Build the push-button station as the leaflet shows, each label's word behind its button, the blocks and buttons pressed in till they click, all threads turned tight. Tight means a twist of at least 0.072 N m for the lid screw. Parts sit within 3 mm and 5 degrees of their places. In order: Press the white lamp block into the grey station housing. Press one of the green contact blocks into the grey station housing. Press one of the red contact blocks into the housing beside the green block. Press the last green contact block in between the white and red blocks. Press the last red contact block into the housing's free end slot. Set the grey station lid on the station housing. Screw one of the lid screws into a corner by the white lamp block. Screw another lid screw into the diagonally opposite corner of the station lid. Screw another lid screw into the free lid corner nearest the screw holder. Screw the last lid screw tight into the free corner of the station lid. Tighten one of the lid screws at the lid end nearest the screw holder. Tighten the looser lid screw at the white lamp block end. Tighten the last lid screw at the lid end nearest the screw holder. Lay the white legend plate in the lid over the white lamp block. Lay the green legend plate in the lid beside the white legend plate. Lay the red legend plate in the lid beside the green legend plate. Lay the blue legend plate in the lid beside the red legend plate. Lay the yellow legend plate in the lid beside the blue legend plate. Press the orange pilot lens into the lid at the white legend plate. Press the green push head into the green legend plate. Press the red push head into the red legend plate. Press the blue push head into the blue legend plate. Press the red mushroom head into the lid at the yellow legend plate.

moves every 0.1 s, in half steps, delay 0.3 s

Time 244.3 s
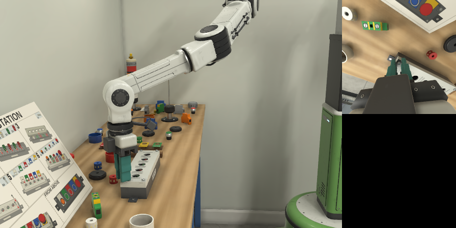C514 R464603481500600500445500583016e531514527

R500498502500410500500
R500500500500394500500
R500498498500392500500
R500500500500390500500
R500500502500392500500
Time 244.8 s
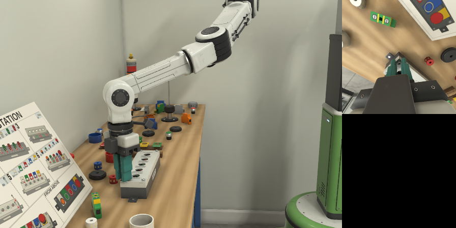C514 R464603481500600500410500544016e531516527

R500500502500392500500
R500498500500392502500
R500498500500392502500
R500500500500390500500e500514506
